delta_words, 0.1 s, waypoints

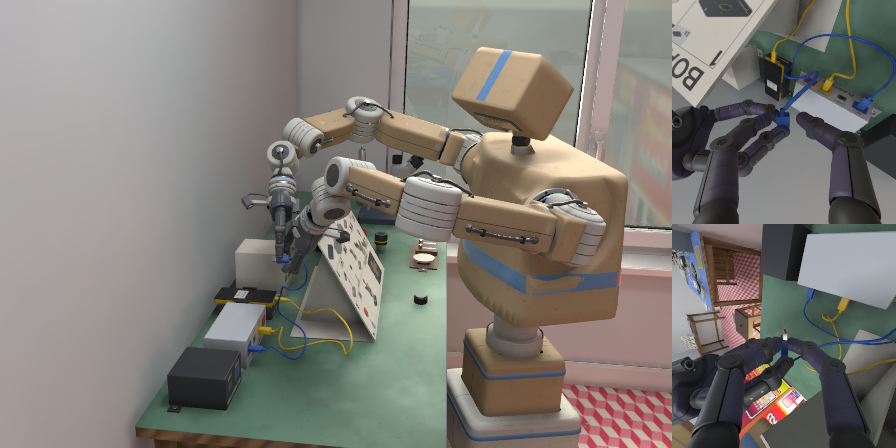R -111 574 1450, 1 70 -71, -2 71 70, 1, tips 0 -8 145, 0 9 146. L -96 574 1440, -39 73 56, 3 62 -79, 28, tips 0 23 146, 0 -22 147. Base. Camera 785, 0 33 95, 100 -1 0

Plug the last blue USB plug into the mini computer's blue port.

R down 1 cw 1 close 1t500532477i500454462 L away 1 tipaway 0 open 1t500500500i500500500 B500500500
